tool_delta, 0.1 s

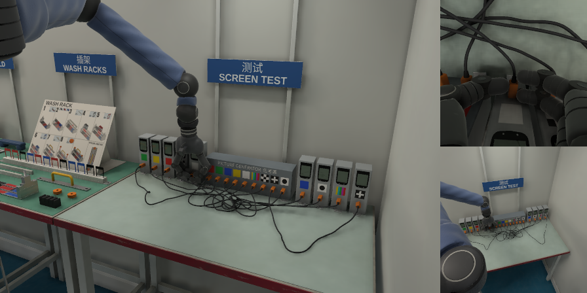R -101 506 1223, 5 99 13, -93 0 36, 9, tips 0 -18 158, 15 13 158, -15 15 159. Base. Camera 543, 0 30 95, 100 -2 0

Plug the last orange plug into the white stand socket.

R501500499500500500516t500494501i500509502m500508501 B500500500
